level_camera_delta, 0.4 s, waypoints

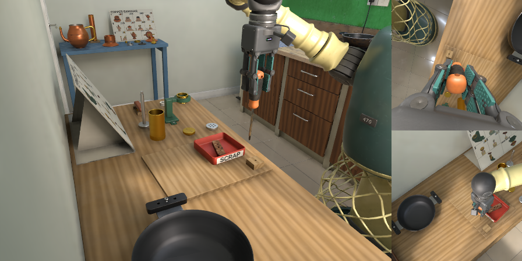R 158 241 723, 0 100 2, -86 1 -51, 31. Base. Camera 531, 0 46 89, 100 0 0

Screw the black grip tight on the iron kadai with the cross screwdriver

R422502421500447500490 B500500500
